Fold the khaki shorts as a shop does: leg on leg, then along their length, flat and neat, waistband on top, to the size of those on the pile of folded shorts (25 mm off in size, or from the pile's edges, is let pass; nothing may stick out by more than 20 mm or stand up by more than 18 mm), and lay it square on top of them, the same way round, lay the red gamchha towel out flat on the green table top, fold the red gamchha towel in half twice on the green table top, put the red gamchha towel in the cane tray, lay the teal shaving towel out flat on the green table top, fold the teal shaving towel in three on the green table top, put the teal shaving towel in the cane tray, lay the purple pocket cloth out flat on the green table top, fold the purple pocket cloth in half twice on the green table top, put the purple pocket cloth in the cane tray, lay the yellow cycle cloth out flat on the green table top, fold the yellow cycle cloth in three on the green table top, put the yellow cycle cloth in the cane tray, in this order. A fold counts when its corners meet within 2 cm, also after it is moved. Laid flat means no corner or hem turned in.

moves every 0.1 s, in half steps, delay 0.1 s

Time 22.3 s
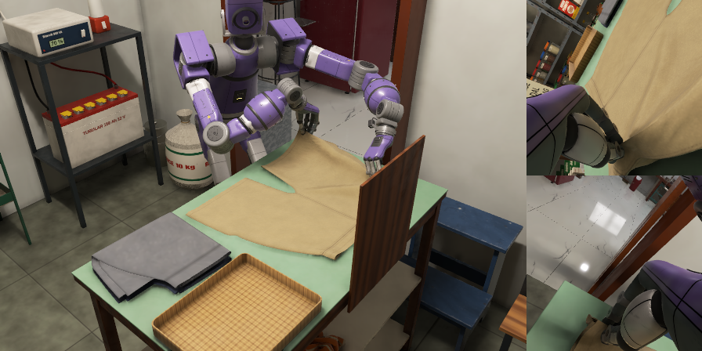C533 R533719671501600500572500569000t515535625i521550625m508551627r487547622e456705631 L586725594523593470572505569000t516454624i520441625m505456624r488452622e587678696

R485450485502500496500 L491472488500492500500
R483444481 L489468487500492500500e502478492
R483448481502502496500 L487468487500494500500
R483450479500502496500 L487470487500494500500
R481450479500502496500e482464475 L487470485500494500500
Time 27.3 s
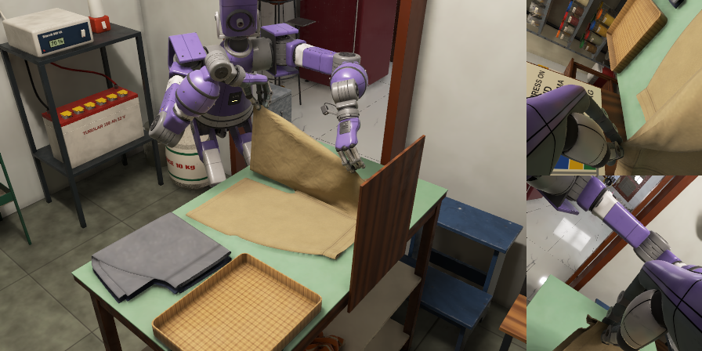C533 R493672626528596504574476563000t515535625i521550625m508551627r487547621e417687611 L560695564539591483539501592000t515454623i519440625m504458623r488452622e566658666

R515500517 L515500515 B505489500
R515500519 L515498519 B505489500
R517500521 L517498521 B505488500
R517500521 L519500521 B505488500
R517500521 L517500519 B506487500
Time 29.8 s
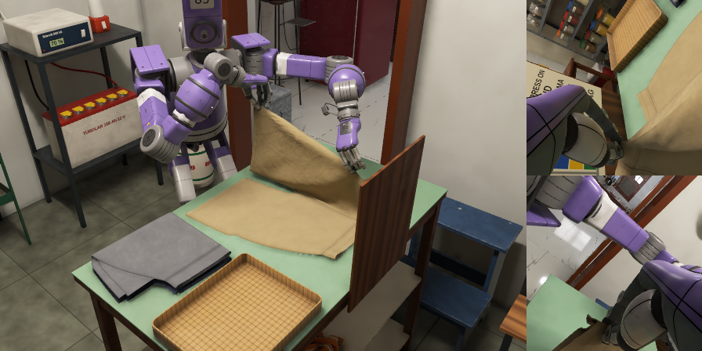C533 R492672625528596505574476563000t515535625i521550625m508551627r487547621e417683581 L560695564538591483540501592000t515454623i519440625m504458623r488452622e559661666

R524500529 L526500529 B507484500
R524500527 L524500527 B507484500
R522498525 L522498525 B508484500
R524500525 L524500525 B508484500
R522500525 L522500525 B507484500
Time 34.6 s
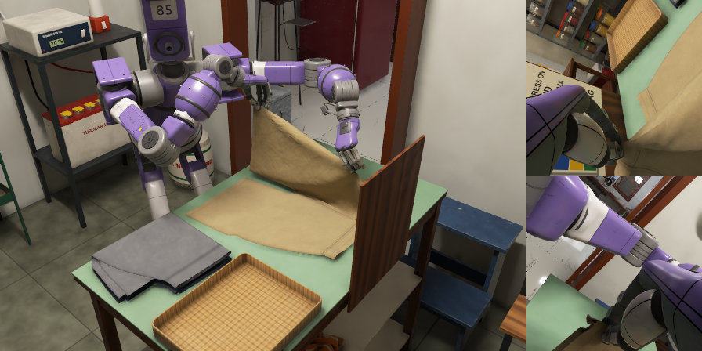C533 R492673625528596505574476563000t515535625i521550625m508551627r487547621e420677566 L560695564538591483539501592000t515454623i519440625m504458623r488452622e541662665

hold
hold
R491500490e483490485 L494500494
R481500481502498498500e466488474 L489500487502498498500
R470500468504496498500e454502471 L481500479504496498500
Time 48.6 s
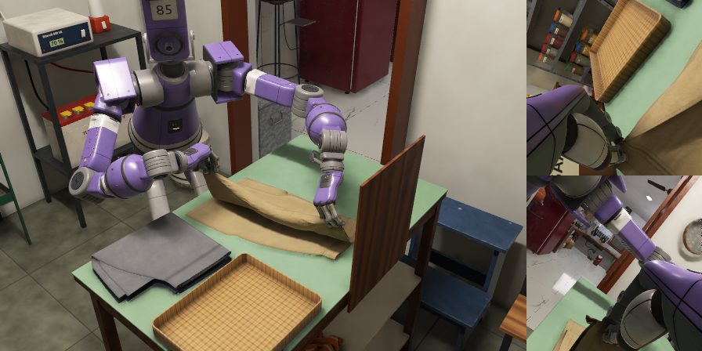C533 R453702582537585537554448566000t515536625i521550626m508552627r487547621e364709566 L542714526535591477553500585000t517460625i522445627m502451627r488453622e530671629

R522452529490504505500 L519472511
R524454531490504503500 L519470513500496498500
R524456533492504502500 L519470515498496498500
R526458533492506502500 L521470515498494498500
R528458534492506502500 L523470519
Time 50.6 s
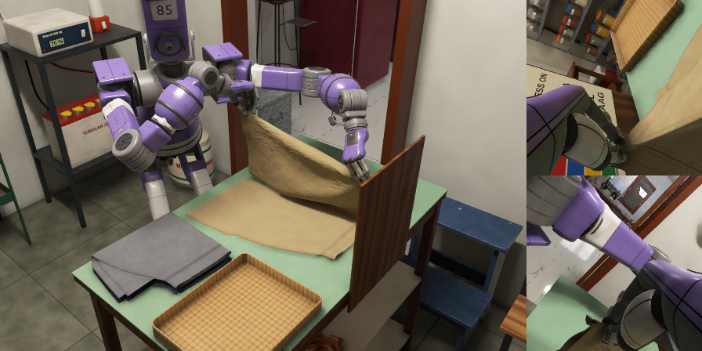C533 R482673617529595509568473568000t515536625i521550626m508551627r487547621e405674557 L564695547542588480543500590000t517460625i522445627m502450627r488453622e539663647

R500498500 L502500500
hold
hold
hold
hold
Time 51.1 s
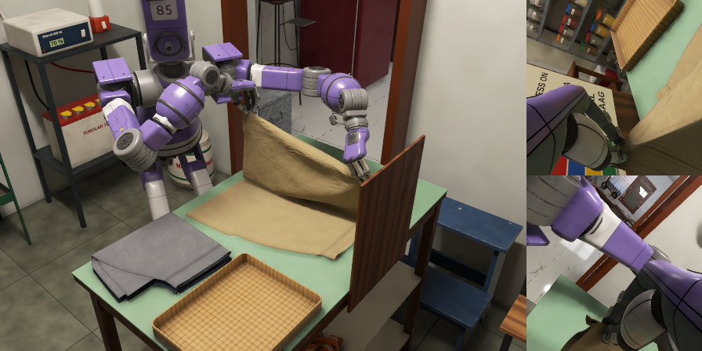C533 R483673617530595509568473568000t515536625i521550626m508551627r487547621e405674557 L564695547542588480543500590000t517460625i522445627m502450627r488453622e539663647

hold
hold
hold
hold
hold
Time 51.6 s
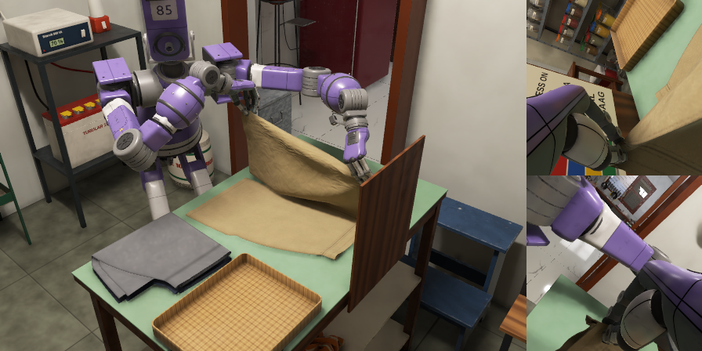C533 R483673617530595509568473568000t515536625i521550626m508551627r487547621e405674557 L564695547542588480543500590000t517460625i522445627m502450627r488453622e539663647

hold
hold
hold
hold
hold
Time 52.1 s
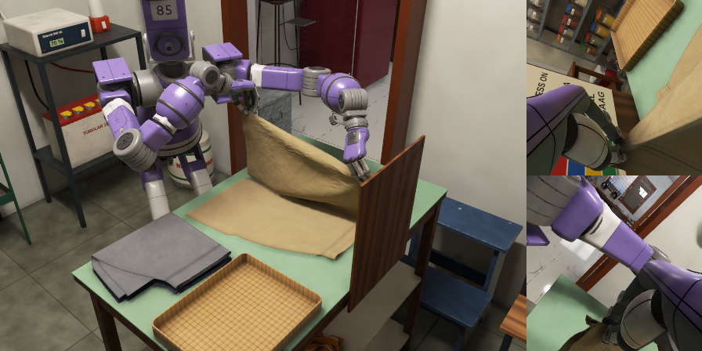C533 R483673617530595509568473568000t515536625i521550626m508551627r487547621e405674557 L564695547542588480543500590000t517460625i522445627m502450627r488453622e539663647

hold
hold
hold
hold
hold
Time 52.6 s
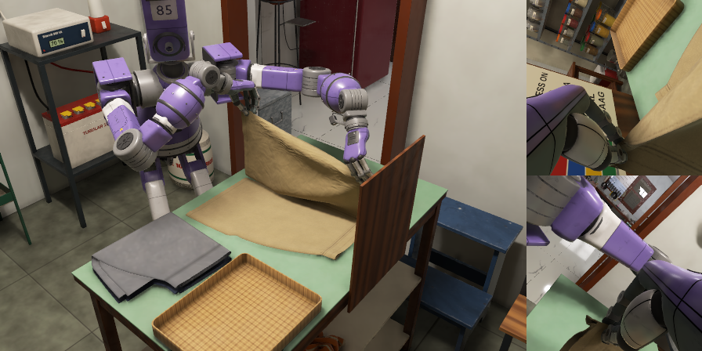C533 R483673617530595509568473568000t515536625i521550626m508551627r487547621e405674557 L564695547542588480543500590000t517460625i522445627m502450627r488453622e539663647

hold
hold
hold
hold
hold
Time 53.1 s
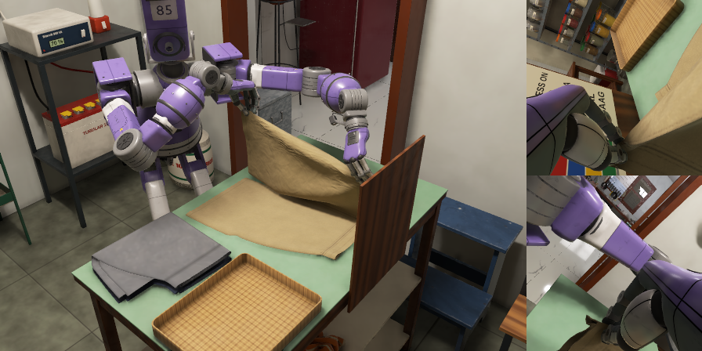C533 R483673617530595509568473568000t515536625i521550626m508551627r487547621e405674557 L564695547542588480543500590000t517460625i522445627m502450627r488453622e539663647

hold
hold
hold
hold
hold
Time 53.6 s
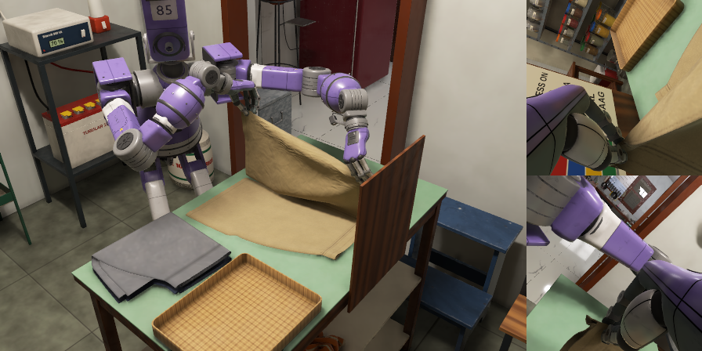C533 R483673617530595509568473568000t515536625i521550626m508551627r487547621e405674557 L564695547542588480543500590000t517460625i522445627m502450627r488453622e539663647

hold
hold
hold
R496510496 L496508498500498500500
R494520492502500500500 L494514494502498500500
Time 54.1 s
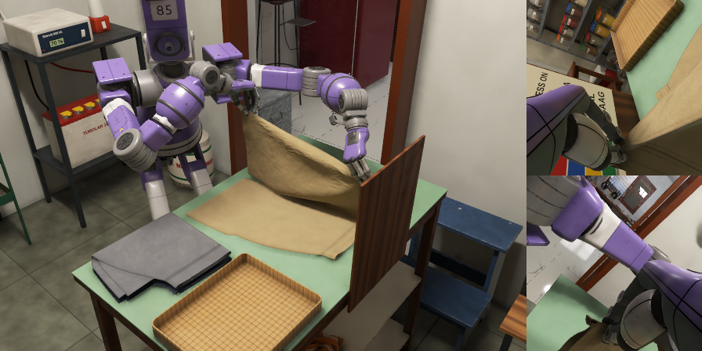C533 R482674617530595509568473568000t515536625i521550626m508551627r487547621e404674557 L564695547542588480543500590000t517460625i522445627m502450627r488453622e539663647

R489530489504498500500 L489522489
R487538483504498498500 L485526485504498498500
R485540479504498498500 L483530485
R483540479506496498500 L483528483504498498500
R481538477508496498500 L483526481506496498500
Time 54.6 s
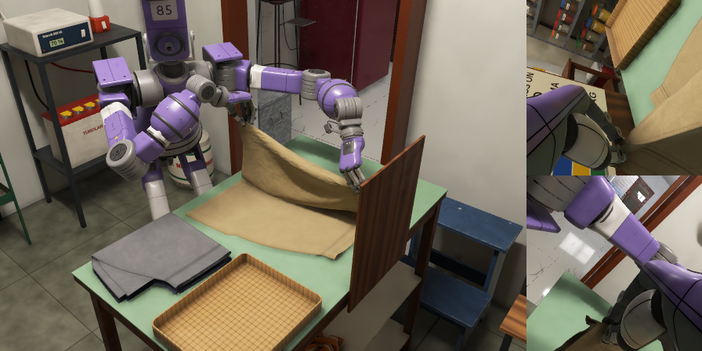C533 R479683613531594513566469568000t515536625i521550626m508551627r487547621e396684556 L560702544544588483541497591000t517460625i522445627m502450627r488453622e538665644

R478534475506498498500 L485522481506496496500
R476532471506498496500 L483520481506496496500
R474532471508496496500 L483520481508496498500
R474530471508496496500 L483518479508496498500
R474530469508498498500 L483520479506496496500
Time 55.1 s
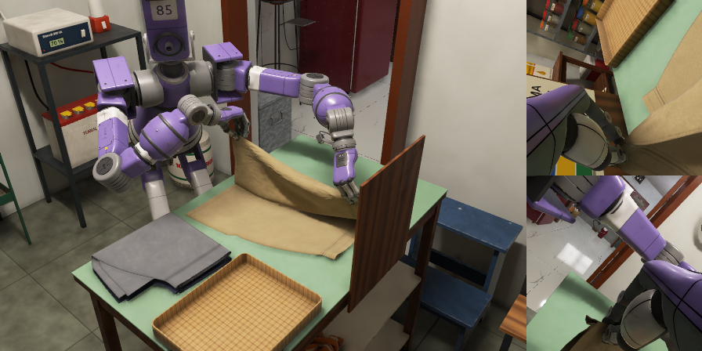C533 R473691606534592520563462568000t515536625i521550626m508552627r487547621e384695557 L556707539547588490538490592000t517460625i522445627m502450627r488453622e535666637

R474530469506498498500 L483520479506496496500
R474532469506496496500 L483520479506496498500
R474532469508496496500 L485518481506496498500
R476532471508498498500 L485520483508496498500
R476532471508498498500 L485520483508496496500
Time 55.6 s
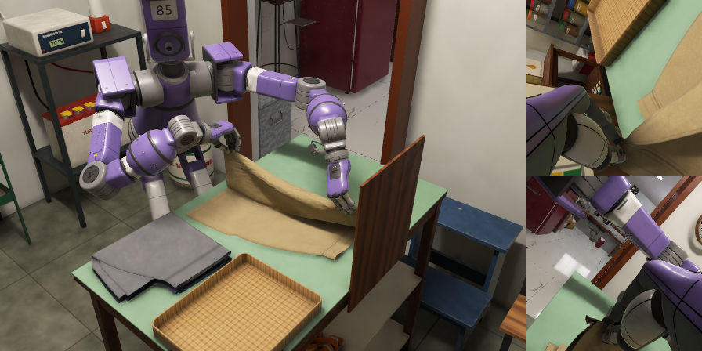C533 R466699599537589527560455567000t515536625i521550626m508552627r487547621e373702561 L552712534549587497534484593000t517460625i522445627m502450627r488453622e532667630

R476532471508496496500 L483518481506496496500
R476532471508496496500 L485518481506496498500
R476532471508496498500 L485518483506498498500
R476532471508496498500 L485520483506498498500e482498473
R476534471508496498500 L485520483506496496500
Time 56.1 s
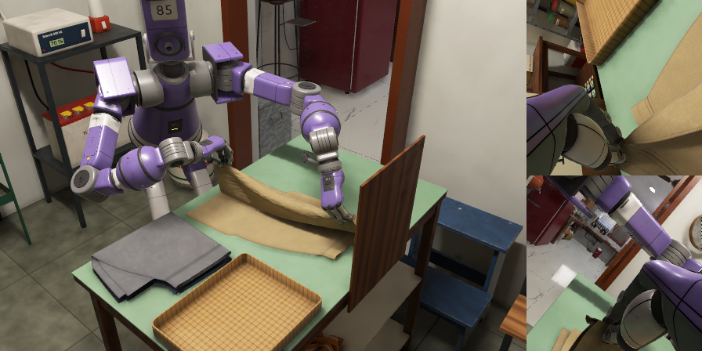C533 R460708591539585535556448565000t515536625i521550626m508552627r487547621e364708565 L548717530552585503531478592000t517460625i522445627m502450627r488453622e527668623

R476532471508496498500 L485518483506496496500
R476532471510498497500 L487520485506496498500
R476532471510498495500 L487520483508496498500
R476534471510496495500 L485520481508496498500
R476534471510496495500 L485520481508496496500
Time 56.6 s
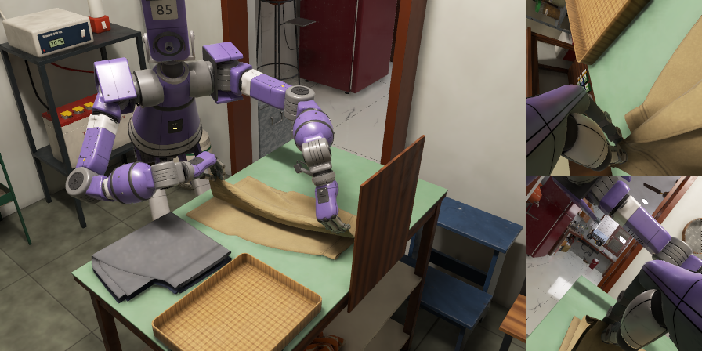C533 R454716584541581543552441562000t515536625i521550626m508552627r487547621e359712569 L545722525554584510527471592000t517460625i522445627m502450627r488453622e521669615

R476534471510496497500 L487522483508496496500
R476532473510496497500 L487522483508494496500
R476532473508496496500e490504507 L485522485508494496500
R481526477508498496500e492504504 L487518487508496496500
R485520483506498498500e496502502 L491512490506498498500
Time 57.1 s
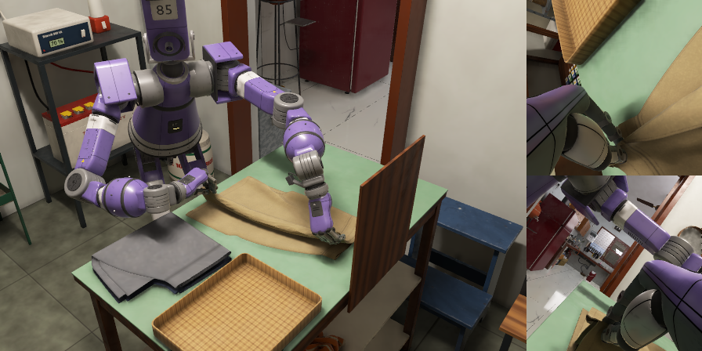C533 R448724578542575550548434558000t515536625i521550626m508552627r487547621e356714572 L541727522556580519522464591000t517460625i522445627m502450627r488453622e512671606

R494510492
hold
L500500500
hold
hold
hold
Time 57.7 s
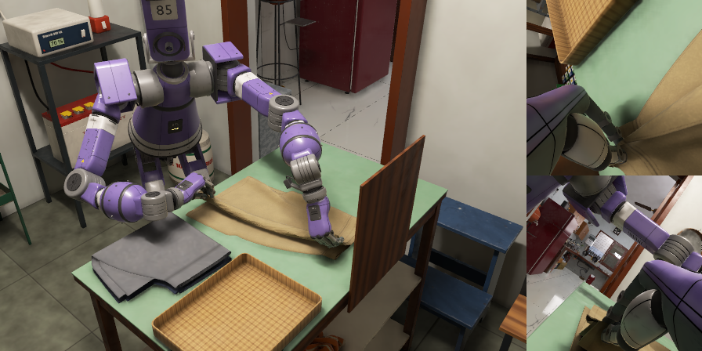C533 R447725577542575552547433558000t515536625i521551626m508552627r487547621e356714572 L541728521557580520521463590000t517460625i522445627m502450627r488453622e510671605

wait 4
R496504496502500498500 L498502498
R494508492 L498504496502500498500
R489512491504498498500 L496508494
R487516487506498496500 L494510494502500498500
R487518487506498496500 L494512494502500498500
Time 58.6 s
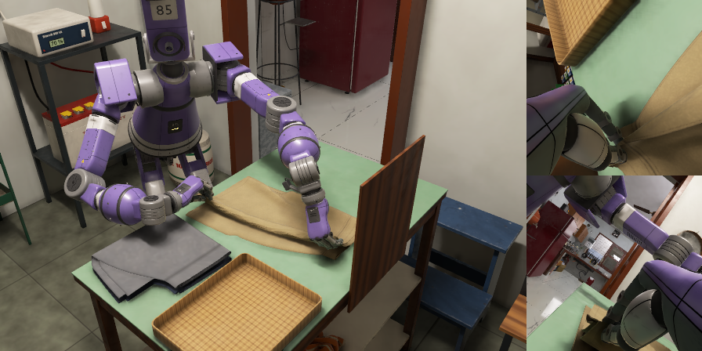C533 R445727575543572554545431556000t515536625i521551626m508552627r487547621e356715573 L540729520557579520521462590000t517460625i522445627m502450627r488453622e507672603

R487518485506498496500 L494512492504500498500
R485518487506496496500 L494510492504500498500
R485518485506498496500 L494510492502502496500
R489514489504498498500 L494510494
R494510492504498498500 L496508496502500498500
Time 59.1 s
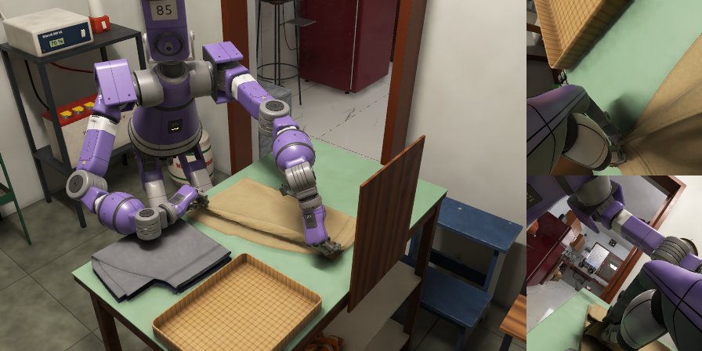C533 R442731572545568558541426554000t515536625i521551626m508552627r487547621e357716574 L538732518560577521521460589000t517460625i522445627m502450627r488453622e502673600

hold
R498504498i497476488
hold
hold
hold
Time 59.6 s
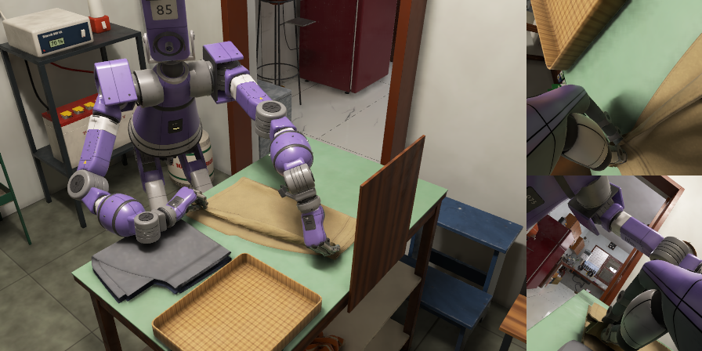C533 R442732571545567559540426553000t515536625i522551626m508552628r487547621e358716574 L538733518560577522520459589000t517460625i522445627m502450627r488453622e500673599

hold
L500500498
hold
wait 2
R496498496t504535483i496477489 L498500496t503463481i497524489m503513493
R494496492t502524490i498489495m497494495r499507501 L496498492t501476489i498514494m502504496r499493501
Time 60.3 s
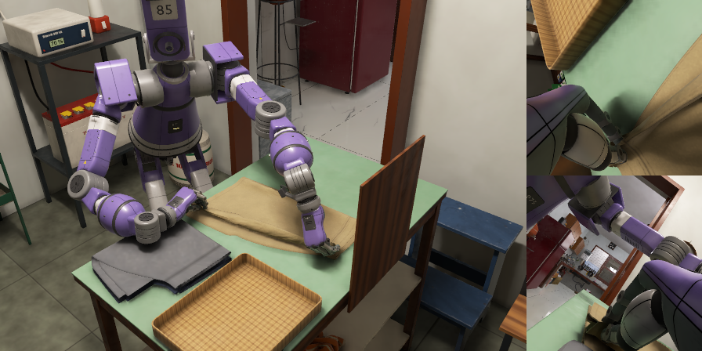C533 R442732571545567559540425553000t515536625i522551626m508552627r487547621e358716574 L538732518560577522520459589000t517460625i522445627m502451627r488453622e499673598

R491492488t500499498i499509500m497510498r499517502 L491496488t499502498i499494499m501487499r499483501
R489490489t500482500i500524500m498522498r500527501 L489494489t498522500i499481499m501478500r499475501
R487488487t500477500i499524499m498519499r500519500 L490496493t498526500i499481499m501477499r500476500
R487490487i500520499m499515499r501510498 L492496496t499524500i499482499m501482499r501486499
R493494490t500492500i500508500m499507500r501506499 Lt500509499i500493499m501492499r501494499
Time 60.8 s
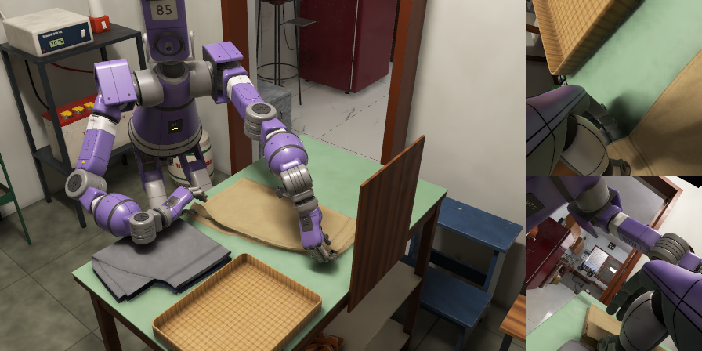C533 R439729568545567559540426553041t515518624i521575625m504573625r487572622e357715573 L536731516560577522520459589041t515482625i521426625m504426625r487425623e492672595

Rt500499500i500501500 Li500498500
R500500500i500499500r500504500 Lt500499500
Lm500501500
hold
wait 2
R498490498494504504500 L500490498496500504500
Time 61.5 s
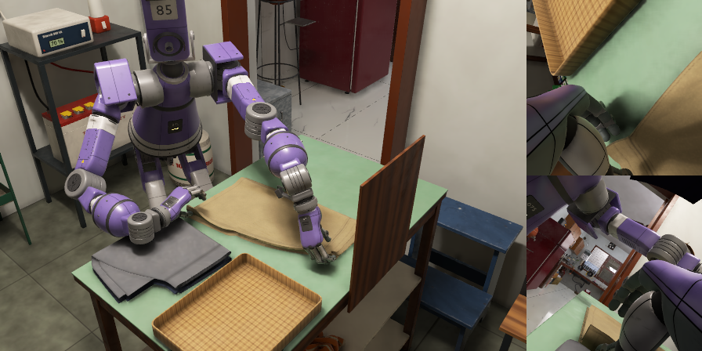C533 R439729568545567559541426553044t515517624i521576625m504576626r487577622e357715572 L536731516560577522520459589045t515483624i521424625m504424625r488424622e492672595

R496478494490508509500 L498480502490502507500
R492464492485512513500 L496468508485502511500
R492458492483516515500 L493462514483502515500
R491462490485520515500e455468491 L491460515483498515500e569480550
R493472490489524515500 L491470517487494513500
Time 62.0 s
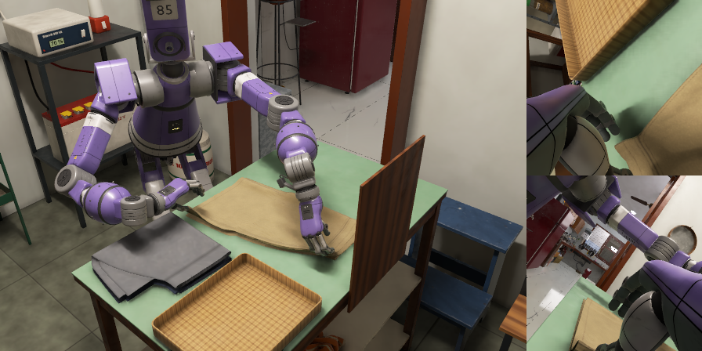C533 R437721565543578545555438556044t515517624i521576625m504576626r487577622e348709571 L534724518552584512524472593045t515483624i521424625m504424625r488424622e512670606

R495476490493528514500 L493474522489490513500
R496478492495530512500 L494476526491488511500
R498480492495530512500 L498478532493488510500
R498482492495528512500 L498478534493488510500
R499482490497530512500 L500478538493488510500
